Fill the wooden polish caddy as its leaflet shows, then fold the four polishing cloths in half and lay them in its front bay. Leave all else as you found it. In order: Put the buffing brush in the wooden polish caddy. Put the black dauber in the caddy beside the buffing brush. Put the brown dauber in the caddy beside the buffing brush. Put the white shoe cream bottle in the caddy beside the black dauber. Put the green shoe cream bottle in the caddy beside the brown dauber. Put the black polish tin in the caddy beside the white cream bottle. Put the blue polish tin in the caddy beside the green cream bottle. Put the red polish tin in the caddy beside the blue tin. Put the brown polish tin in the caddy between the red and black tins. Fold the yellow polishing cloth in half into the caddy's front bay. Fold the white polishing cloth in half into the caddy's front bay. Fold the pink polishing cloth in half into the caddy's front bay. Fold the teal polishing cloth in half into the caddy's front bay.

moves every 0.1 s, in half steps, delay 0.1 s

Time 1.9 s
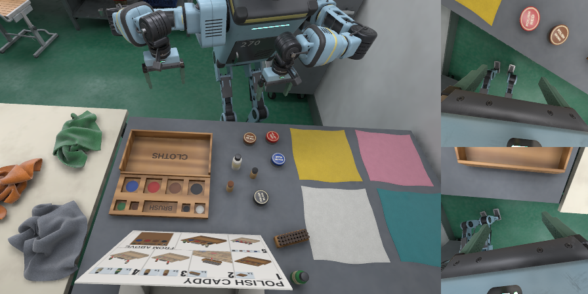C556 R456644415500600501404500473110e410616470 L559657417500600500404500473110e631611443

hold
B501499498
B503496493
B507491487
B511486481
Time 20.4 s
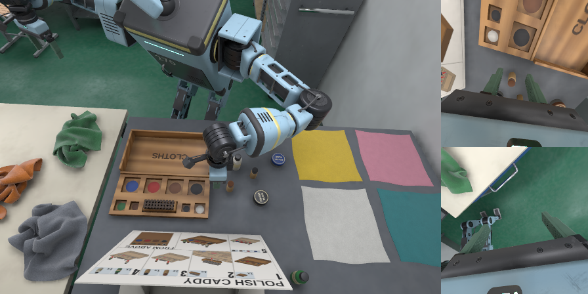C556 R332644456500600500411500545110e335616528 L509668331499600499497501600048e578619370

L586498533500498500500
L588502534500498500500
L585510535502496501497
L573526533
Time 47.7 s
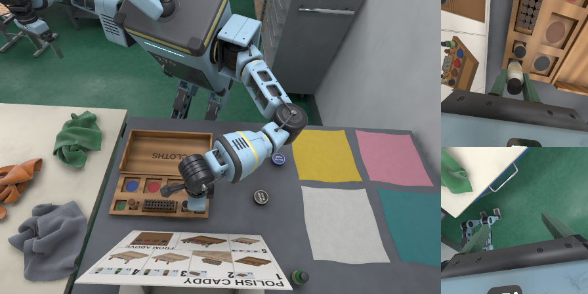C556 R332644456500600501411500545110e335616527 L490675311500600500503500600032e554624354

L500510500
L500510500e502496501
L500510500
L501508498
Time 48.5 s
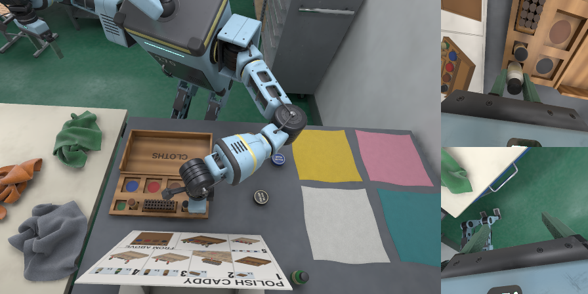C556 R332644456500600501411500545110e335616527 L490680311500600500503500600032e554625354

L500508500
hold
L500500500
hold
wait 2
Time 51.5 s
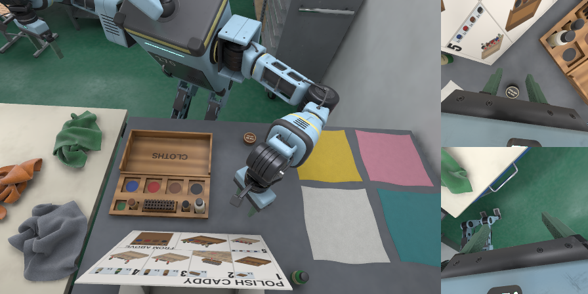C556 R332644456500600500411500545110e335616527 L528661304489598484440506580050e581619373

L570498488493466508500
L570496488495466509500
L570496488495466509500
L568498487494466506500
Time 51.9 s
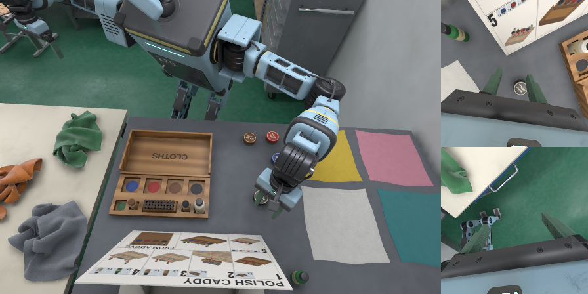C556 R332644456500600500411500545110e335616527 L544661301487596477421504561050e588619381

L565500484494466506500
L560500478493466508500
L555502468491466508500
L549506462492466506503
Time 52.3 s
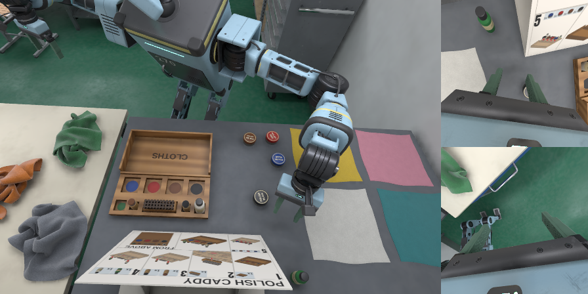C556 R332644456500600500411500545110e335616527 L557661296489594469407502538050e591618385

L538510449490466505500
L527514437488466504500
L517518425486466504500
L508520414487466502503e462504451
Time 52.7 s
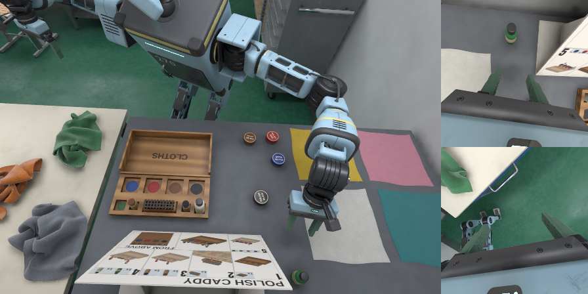C556 R332644456500600500411500545110e335616527 L564664283495591459401500513053e587620379

L501522414487468500500e452508448
L500518420485472499500e453512452
L500518443490480499500e463510466
L499508464494488500500
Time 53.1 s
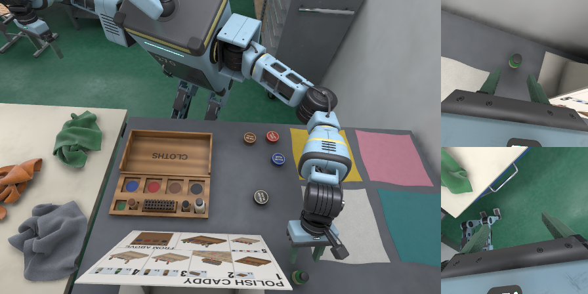C556 R332644456500600501411500545110e335616527 L564668266504587451400500492056e577622369

L499502483
L497500495498498499500
L498500499
hold
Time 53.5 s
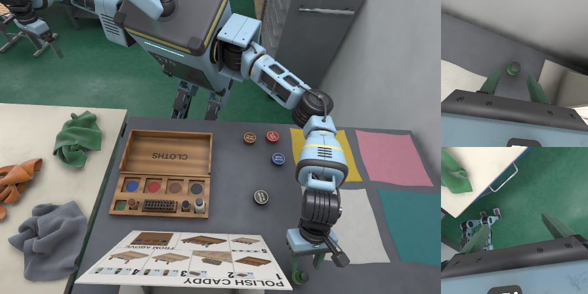C556 R332644456500600501411500545110e335616527 L564668264505586450401500489056e575622367

hold
L499506497
L500512494500500500497
L500522487
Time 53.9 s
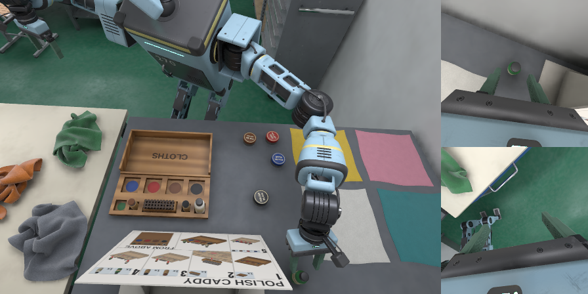C556 R332644456500600500411500545110e335616527 L564670263505586450401500489053e575622367

L501532484
L500540481
L501540479
L500538481
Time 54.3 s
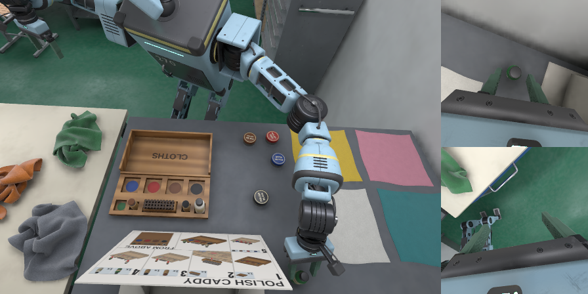C556 R332644456500600501411500545110e335616527 L564678259505587450401500490053e570626363

L501536484500500500497
L500526487
L501516492
L501506496
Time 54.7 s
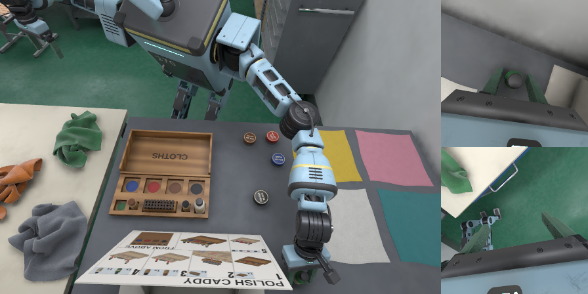C556 R332644456500600501411500545110e335616527 L564683256505587450401500490050e565628361

hold
hold
L500500500500500500496
hold
hold
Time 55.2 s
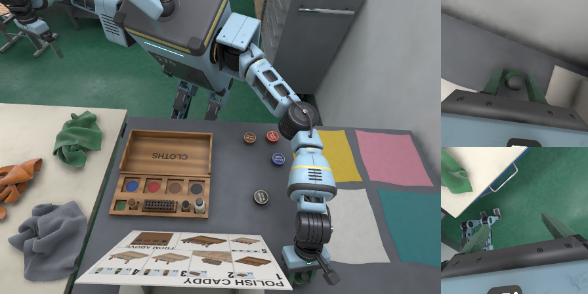C556 R332644456500600501411500545110e335616527 L564684256505586450401500490046e565628361

L500500500500500500496
hold
L500500500500500500496
hold
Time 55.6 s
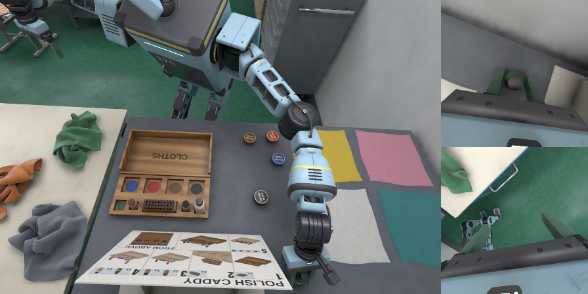C556 R332644456500600501411500545110e335616527 L564684256505586450401500490038e565628361

L500500500500500500496
hold
L500500500500500500496
hold
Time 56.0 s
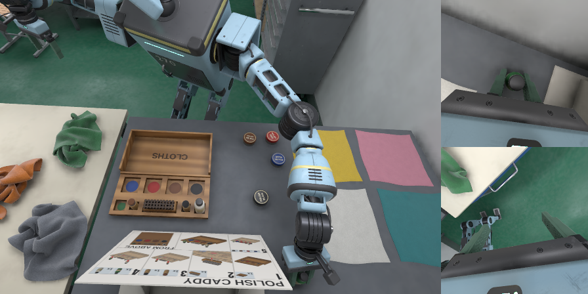C556 R332644456500600501411500545110e335616527 L564684256505586450401500490032e565628361

L500500500500500500496
hold
L500500500500500500496
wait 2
L499488504
L499474508
L500452519
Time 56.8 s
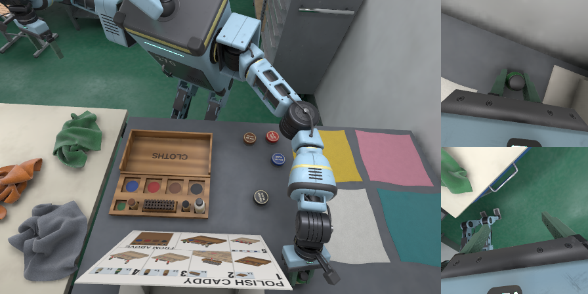C556 R332644456500600501411500545110e335616527 L564681257505586450401500490032e567627361

L497436535500504500500
L495444559500508500500
L493462582500512500500
L493476595502516501500
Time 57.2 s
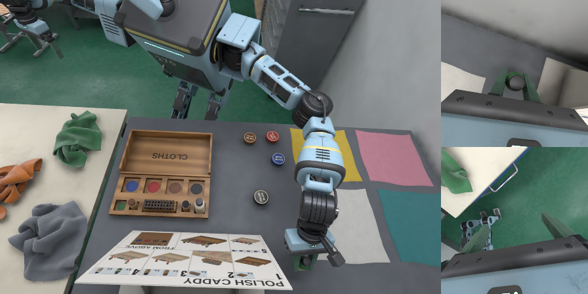C556 R332644456500600501411500545110e335616527 L563670269503586449400501495032e580623372

L491480596501518503500
L485482596501518503500
L477484594502518501500
L461486586502520501500
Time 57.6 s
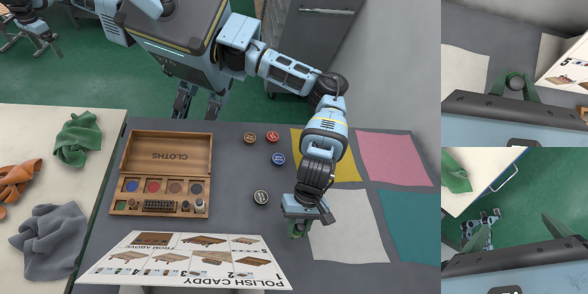C556 R332644456500600500411500545110e335616527 L560666290496586449400500508032e593618389

L443488576502520501500e523492539
L425492559502520501500e511500518
L411496546500522500500e502502501
L405498538500522500500e492504485
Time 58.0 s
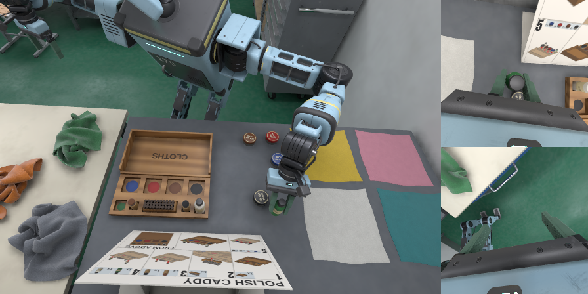C556 R332644456500600500411500545110e335616527 L545664304489586451403500523032e596617394

L402498535502520501500
L403496533502520501500
L405496531500520500500
L405498531500520500500
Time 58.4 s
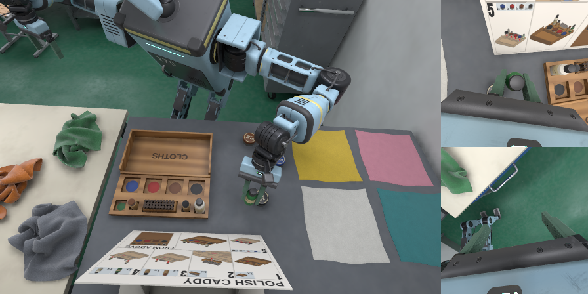C556 R332644456500600501411500545110e335616527 L524663311482587453407500537032e593618388

L405496531500520500500
L403496531500520500500
L402498528499520502500e462504449
L401498524501518503500
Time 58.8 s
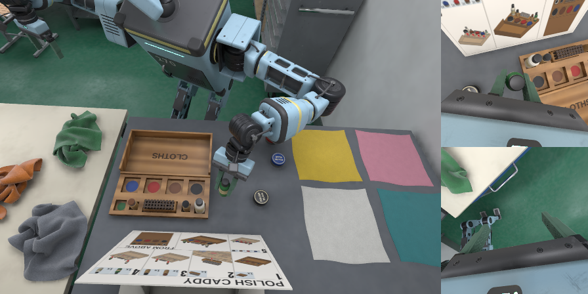C556 R332644456500600501411500545110e335616527 L503663318475586457414500551032e585620377

L403496518500518500500
L403500514500518500500
L401500507500518500500
L401500500500518500500
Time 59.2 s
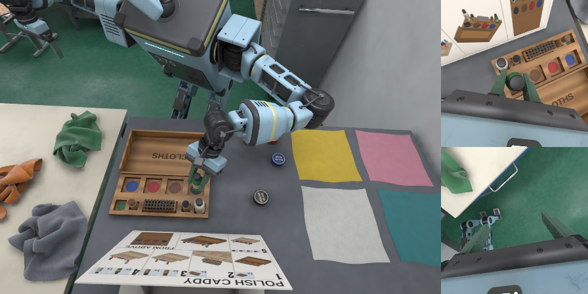C556 R332644456500600501411500545110e335616527 L481662321469587461422500562032e572622365

L400500496500518500500e424504449
L402502490499516502500e422502455
L403502487499516502500e417506459
L404502485500516500500e417504464
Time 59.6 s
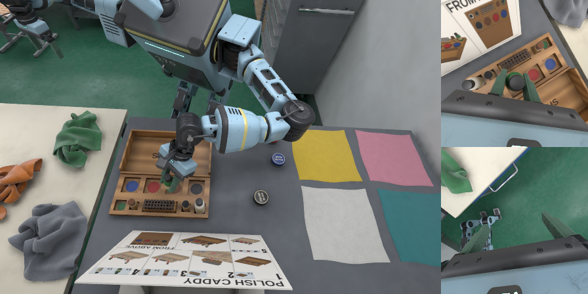C556 R332644456500600501411500545110e335616527 L460663319464587465430500572032e555624354

L405500483500516500500
L403502482500516500500
L405502483499514502500
L405506483499514502500
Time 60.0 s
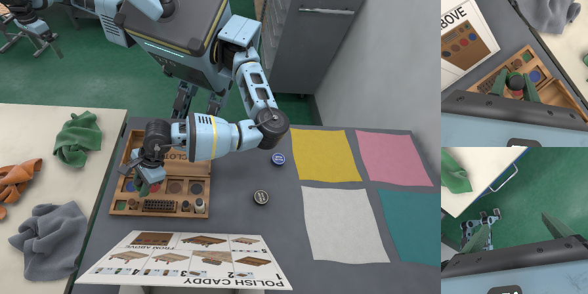C556 R332644456500600501411500545110e335617527 L438663316460587470439500579032e535625349

L409512482497514501500
L430534483498510499500
L451554483e451520502
L475550487499502502500e474518502
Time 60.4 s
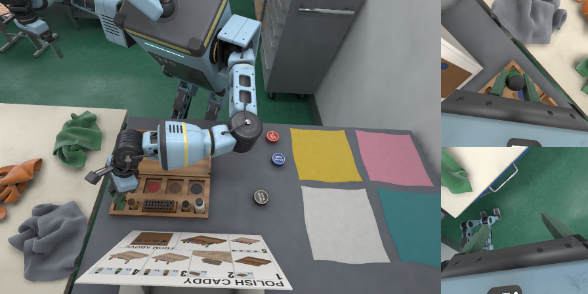C556 R332644456500600501411500545110e335616527 L422670312459587473445500584032e519628348

L487532494
L499518497
hold
hold
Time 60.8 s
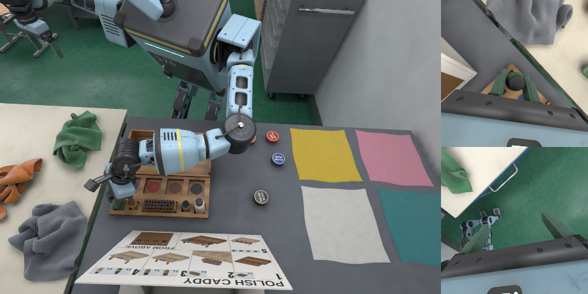C556 R332644456500600501411500545110e335616527 L421675311457586473446500584032e518630348

L500500500
hold
L500504500
L500510500
L500512500
L500510500
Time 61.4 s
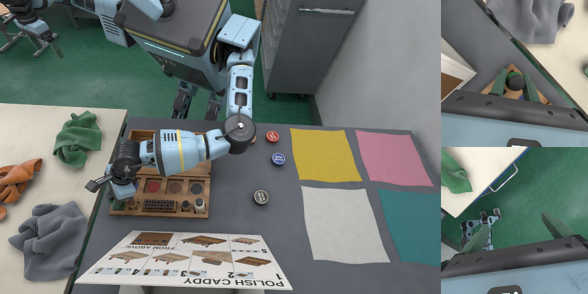C556 R332644456500600501411500545110e335616527 L421676311457586473446500584032e518631348

L499510502
L499512502
L500512500
L500512500
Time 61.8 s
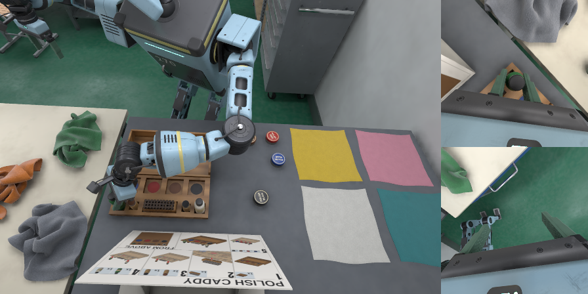C556 R332644456500600501411500545110e335616527 L421679311458586473446500584032e518632348

L500510500
L500510500
L500510500
L500510500
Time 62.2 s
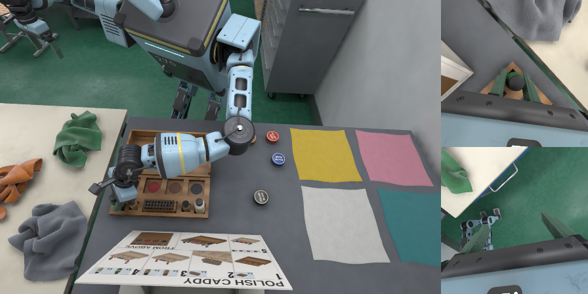C556 R332644456500600501411500545110e335616527 L421681311457586473446500584032e518633349

L500506500
hold
hold
L500502500501500498516
hold
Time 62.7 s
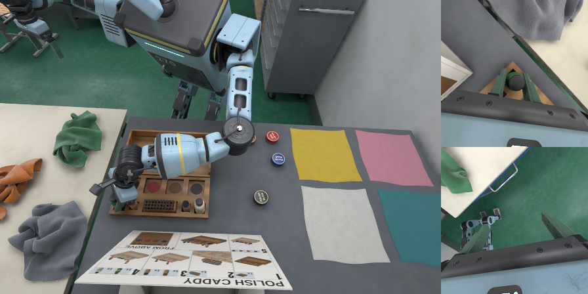C556 R332644456500600501411500545110e335616527 L421682311458587473446500584038e518633349

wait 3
L500500500
hold
hold
L503488503
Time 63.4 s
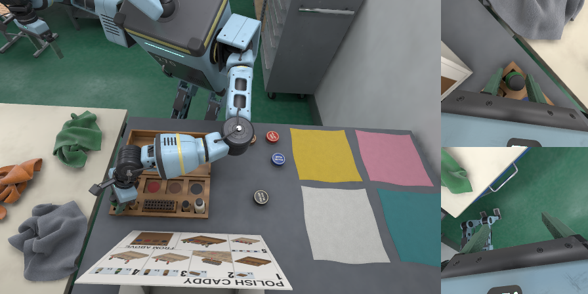C556 R332644456500600501411500545110e335616527 L421682311458587473446500584048e518633349

L507474504
L512450508
L521432511500498500503e523464495
L540430518503494499500e537458496
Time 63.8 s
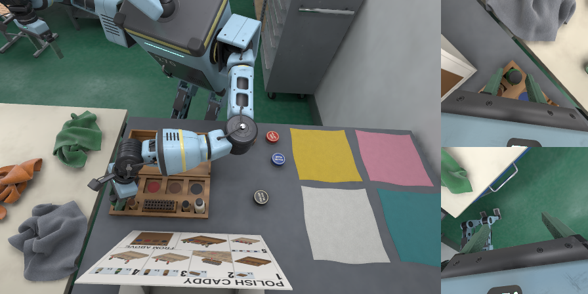C556 R332644456500600500411500545110e335616527 L423672313458587472445500584051e521629348

L559440524506492494504
L576464530510488491500
L588484532510484489505
L595496532513482487500
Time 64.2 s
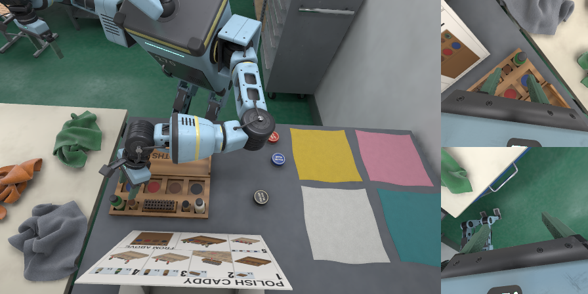C556 R332644456500600500411500545110e335616527 L439663319466590474438499578060e533623348

L597496531513480487504
L597498531513480487500
L600498529513480487503e563486519
L599500525513482487500e566486522
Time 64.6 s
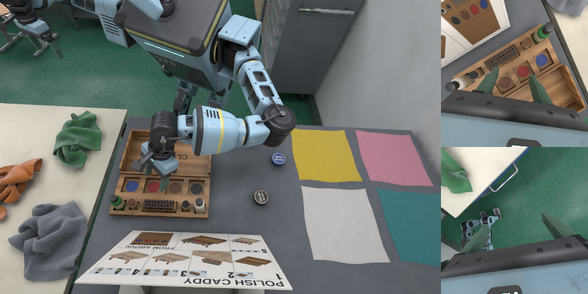C556 R332644456500600500411500545110e335616527 L461662326478595478427499568067e548621352

L599502519512482489500e567492527
L601504515514480490500e566496530
L600502510513480492504
L600506504511480491500
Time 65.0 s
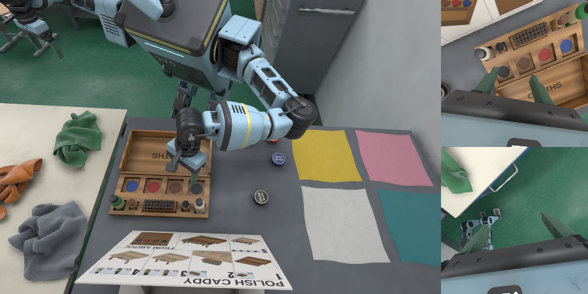C556 R332644456500600500411500545110e335616527 L482662329487598484418498557071e563620359

L600508498511480493500
L599508495510482495500
L598508491508482494500
L599510489508482494500
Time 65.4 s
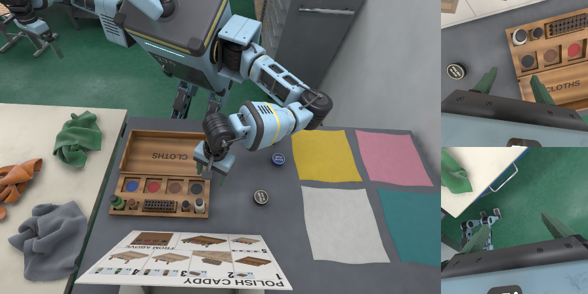C556 R332644456500600500411500545110e335616527 L504664328493599489410499544071e576620368

L597510488508480496503
L597510488508480496500
L597510488510482495500
L597512486510482495500
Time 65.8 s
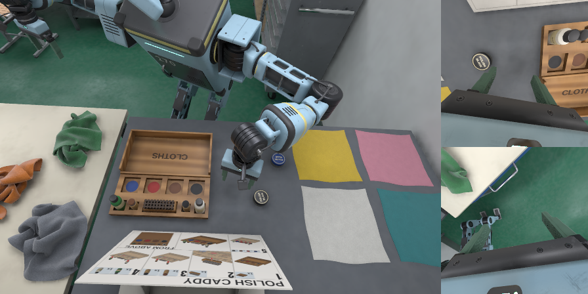C556 R332644456500600500411500545110e335616527 L526666325497600496405499531074e585620377

L591518486508482496500
L574536487505488497500
L553550486503492499500
L532546487501496498500
